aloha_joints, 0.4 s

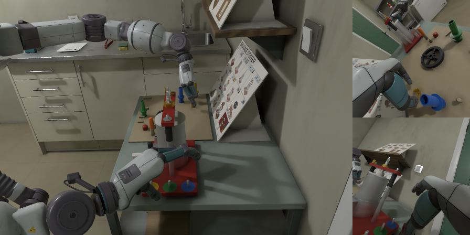R joints 85 67 -69 104 39 2 46, 823 -255 974, 54 51 -67, 63 28 72, 119, tips 21 -14 152, 30 130 154, 6 130 154. L joints 116 49 -95 71 123 -56 -81, 881 311 898, 27 2 -96, -8 100 0, 24, tips 21 -27 153, 22 -90 155, 9 -54 92. Torso joints 408. Base. Camera 875 -734 1419, -6 86 -51, 100 4 -6
[2.018, 0.863, -1.661, 1.243, 2.142, -0.971, -1.422, 0.21, 0.021, -0.027, 0.153, 0.022, -0.090, 0.155, 0.009, -0.054, 0.092, 1.492, 1.173, -1.198, 1.808, 0.676, 0.027, 0.809, 1.00, 0.021, -0.014, 0.152, 0.030, 0.130, 0.154, 0.006, 0.130, 0.154, 0.408, 0.000, 0.000, 0.000]

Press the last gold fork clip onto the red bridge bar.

[2.055, 0.867, -1.683, 1.252, 2.157, -0.980, -1.410, 0.21, 0.021, -0.027, 0.154, 0.022, -0.090, 0.155, 0.009, -0.054, 0.093, 1.499, 1.174, -1.201, 1.809, 0.677, 0.024, 0.811, 1.00, 0.021, -0.014, 0.152, 0.030, 0.130, 0.154, 0.006, 0.130, 0.155, 0.406, 0.000, 0.000, 0.000]
